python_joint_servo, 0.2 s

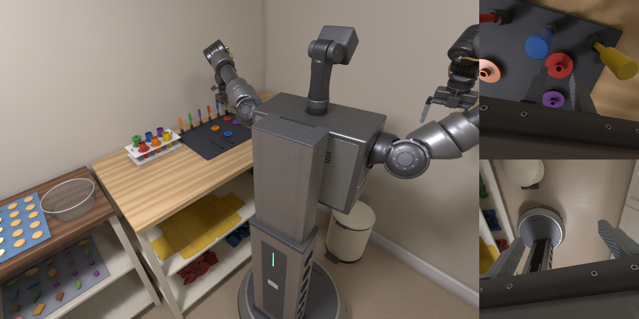R joints -31 140 54 119 -75 40 160, 428 -310 271, 0 0 -100, 0 -100 0, 110. L joints -40 126 -13 74 -38 40 4, 411 724 65, -1 -1 -100, 99 -16 -1, 34. Torso joints 686. Base. Camera -635 -289 754, 60 54 -59, 63 -77 -7
right.servo_j([-0.546, 2.448, 0.945, 2.070, -1.316, 0.698, 2.791])
right.gripper.move(0.110)
left.servo_j([-0.700, 2.190, -0.223, 1.287, -0.663, 0.704, 0.073])
left.gripper.move(0.034)
torso.move(0.686)
base.move(0.000, 0.000, 0.000)

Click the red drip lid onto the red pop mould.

right.servo_j([-0.547, 2.447, 0.944, 2.069, -1.317, 0.698, 2.789])
left.servo_j([-0.719, 2.178, -0.209, 1.289, -0.650, 0.681, 0.083])
base.move(0.000, 0.000, 0.001)
